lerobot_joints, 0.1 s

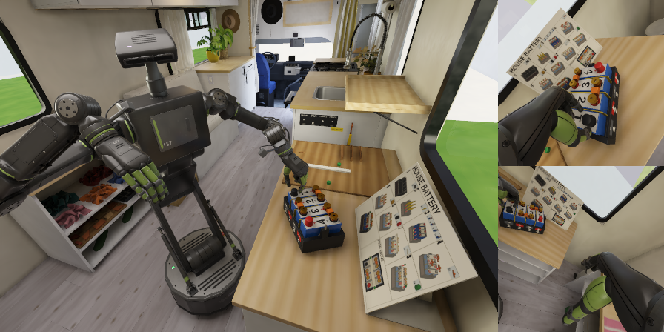R joints 86 62 -46 129 -92 95 -139, 381 -211 382, 0 -1 -100, 92 39 0, 96, tips 15 -12 123, 21 106 124, 4 106 125, -13 107 122, -28 104 102. L joints 28 51 -28 123 34 -90 48, 463 274 148, -1 0 -100, -99 -14 0, 21, tips 15 -22 124, 15 -72 125, 7 -44 74, -10 -40 66, -22 -39 60. Torso joints 456. Base. Camera 899 -279 726, -66 50 -56, 64 76 -7
{"right_j1.pos": 86.0, "right_j2.pos": 62.4, "right_j3.pos": -46.2, "right_j4.pos": 128.9, "right_j5.pos": -91.5, "right_j6.pos": 95.4, "right_j7.pos": -139.1, "right_grip.pos": 100, "right_thumb_x.pos": 15.0, "right_thumb_y.pos": -12.1, "right_thumb_z.pos": 123.1, "right_index_x.pos": 21.1, "right_index_y.pos": 105.7, "right_index_z.pos": 124.2, "right_middle_x.pos": 4.0, "right_middle_y.pos": 106.3, "right_middle_z.pos": 125.3, "right_ring_x.pos": -12.5, "right_ring_y.pos": 106.7, "right_ring_z.pos": 121.6, "right_little_x.pos": -28.1, "right_little_y.pos": 104.4, "right_little_z.pos": 102.2, "left_j1.pos": 28.1, "left_j2.pos": 50.5, "left_j3.pos": -27.6, "left_j4.pos": 122.7, "left_j5.pos": 33.8, "left_j6.pos": -89.6, "left_j7.pos": 48.3, "left_grip.pos": 22, "left_thumb_x.pos": 14.6, "left_thumb_y.pos": -21.8, "left_thumb_z.pos": 124.2, "left_index_x.pos": 15.3, "left_index_y.pos": -71.6, "left_index_z.pos": 125.2, "left_middle_x.pos": 6.6, "left_middle_y.pos": -43.7, "left_middle_z.pos": 73.9, "left_ring_x.pos": -10.0, "left_ring_y.pos": -40.4, "left_ring_z.pos": 66.1, "left_little_x.pos": -21.7, "left_little_y.pos": -39.3, "left_little_z.pos": 59.5, "t1.pos": 456.0, "forward.pos": 0.0, "left.pos": 0.0, "turn_left.pos": 0.0}

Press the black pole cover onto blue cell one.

{"right_j1.pos": 86.0, "right_j2.pos": 62.4, "right_j3.pos": -46.2, "right_j4.pos": 128.9, "right_j5.pos": -91.5, "right_j6.pos": 95.4, "right_j7.pos": -139.1, "right_grip.pos": 100, "right_thumb_x.pos": 14.9, "right_thumb_y.pos": -12.0, "right_thumb_z.pos": 123.1, "right_index_x.pos": 21.1, "right_index_y.pos": 105.6, "right_index_z.pos": 124.2, "right_middle_x.pos": 3.9, "right_middle_y.pos": 106.3, "right_middle_z.pos": 125.3, "right_ring_x.pos": -12.6, "right_ring_y.pos": 106.7, "right_ring_z.pos": 121.6, "right_little_x.pos": -28.2, "right_little_y.pos": 104.3, "right_little_z.pos": 102.2, "left_j1.pos": 26.6, "left_j2.pos": 50.5, "left_j3.pos": -27.9, "left_j4.pos": 122.2, "left_j5.pos": 32.5, "left_j6.pos": -87.9, "left_j7.pos": 48.4, "left_grip.pos": 22, "left_thumb_x.pos": 14.6, "left_thumb_y.pos": -21.2, "left_thumb_z.pos": 124.1, "left_index_x.pos": 15.2, "left_index_y.pos": -71.7, "left_index_z.pos": 125.2, "left_middle_x.pos": 6.6, "left_middle_y.pos": -43.7, "left_middle_z.pos": 74.0, "left_ring_x.pos": -10.0, "left_ring_y.pos": -40.4, "left_ring_z.pos": 65.7, "left_little_x.pos": -21.4, "left_little_y.pos": -38.6, "left_little_z.pos": 59.1, "t1.pos": 456.0, "forward.pos": 0.0, "left.pos": 0.0, "turn_left.pos": 0.0}
